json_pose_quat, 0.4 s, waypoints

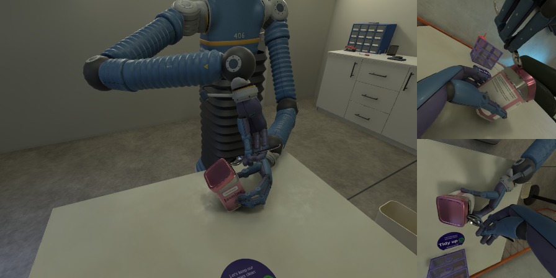R 781 -327 180, 72 -38 -59, -23 67 -71, 0, tips 15 54 142, 24 45 143, 5 35 138, -11 41 136. L 734 -337 49, 7 -98 -20, -100 -6 -2, 72, tips 20 -1 146, 24 -87 143, 7 -88 142, -9 -89 138. Camera 1144 -561 490, -81 29 -51, 36 93 -3
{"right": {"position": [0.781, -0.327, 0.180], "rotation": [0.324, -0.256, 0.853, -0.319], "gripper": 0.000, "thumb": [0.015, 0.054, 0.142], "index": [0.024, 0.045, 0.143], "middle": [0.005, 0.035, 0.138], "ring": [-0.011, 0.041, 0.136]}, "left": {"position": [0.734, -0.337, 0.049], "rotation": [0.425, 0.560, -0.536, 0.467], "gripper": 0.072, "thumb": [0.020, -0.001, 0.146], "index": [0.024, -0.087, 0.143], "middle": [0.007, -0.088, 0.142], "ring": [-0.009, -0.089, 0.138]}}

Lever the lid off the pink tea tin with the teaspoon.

{"right": {"position": [0.783, -0.322, 0.174], "rotation": [0.322, -0.263, 0.849, -0.325], "thumb": [0.021, 0.094, 0.123], "index": [0.014, 0.016, 0.126], "middle": [0.005, 0.027, 0.134], "ring": [-0.010, 0.036, 0.134]}, "left": {"position": [0.737, -0.326, 0.037], "rotation": [0.429, 0.568, -0.530, 0.460], "gripper": 0.057, "thumb": [0.017, -0.049, 0.145], "index": [0.021, -0.056, 0.136], "middle": [0.005, -0.071, 0.138], "ring": [-0.010, -0.081, 0.137]}}
